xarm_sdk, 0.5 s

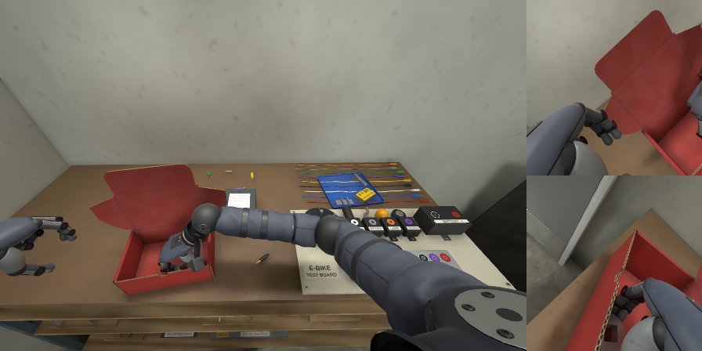R 477 85 838, 0 0 -100, 24 97 0, 50, tips 15 11 125, 24 76 126, 6 75 125, -10 43 55, -22 42 51. L 481 274 1052, 23 -11 -97, -88 41 -26, 44, tips 15 -17 124, 23 -76 125, 6 -77 126, -10 -40 67, -22 -39 59. Base. Head -22 40. Camera 129 -32 1428, 71 -29 -64, -38 -93 0
right.set_servo_cartesian([476.9, 84.6, 837.7, 179.8, 0.0, 166.1])
right.set_gripper_position(442)
right.move_thumb(15.3, 10.6, 124.6)
right.move_index(23.8, 75.7, 125.6)
right.move_middle(5.5, 75.3, 125.5)
right.move_ring(-10.4, 43.3, 55.4)
right.move_little(-22.0, 42.2, 50.9)
left.set_servo_cartesian([480.5, 273.6, 1052.0, -165.0, 0.0, -115.0])
left.set_gripper_position(390)
left.move_thumb(15.1, -17.4, 124.1)
left.move_index(23.4, -76.4, 125.3)
left.move_middle(6.2, -76.6, 125.8)
left.move_ring(-9.9, -40.0, 66.6)
left.move_little(-21.6, -38.9, 59.3)
base.move(0.0, 0.0, 0.0)
head.move(-22.1, 40.0)

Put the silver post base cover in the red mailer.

right.set_servo_cartesian([476.6, 84.1, 836.5, 180.1, -0.1, 166.1])
right.set_gripper_position(557)
right.move_thumb(15.2, 5.8, 124.6)
right.move_index(23.7, 85.1, 125.6)
right.move_middle(5.5, 84.9, 125.3)
right.move_ring(-10.4, 41.3, 59.4)
right.move_little(-21.1, 40.2, 53.9)
left.set_servo_cartesian([480.7, 273.6, 1052.0, -165.0, 0.0, -115.0])
left.set_gripper_position(392)
left.move_thumb(15.2, -17.2, 124.1)
left.move_index(23.4, -76.6, 125.3)
left.move_middle(6.3, -76.8, 125.8)
left.move_ring(-9.9, -40.0, 65.7)
left.move_little(-21.4, -38.9, 59.1)
